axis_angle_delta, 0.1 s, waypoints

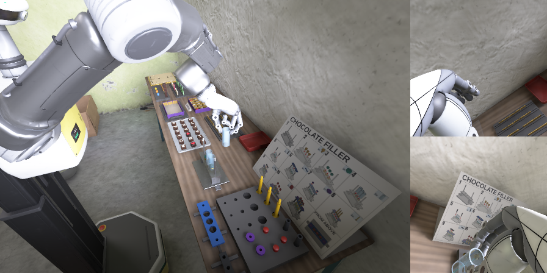R 623 -162 285, 1 0 -100, 90 -44 1, 22, tips 15 30 134, 26 68 135, 6 68 136, -11 47 60. L 656 250 472, 0 0 -100, -100 0 0, 104, tips 9 10 133, 25 -112 135, 6 -113 135, -11 -113 131. Base. Camera 371 -698 697, 24 76 -60, 94 -33 -4

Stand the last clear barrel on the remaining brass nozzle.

right position: -2.3 6.2 3.4; rotation: 0.11 0.13 0.98 2.1; gripper: 0.7; thumb: 0.1 1.3 -0.3; index: -0.1 -0.5 -0.2; middle: 0.0 -0.8 -0.3; ring: 0.0 -0.1 0.0
left position: 0.0 0.0 0.0; rotation: 0.07 -1.00 -0.01 0.1
base: 0.0 0.0 0.0
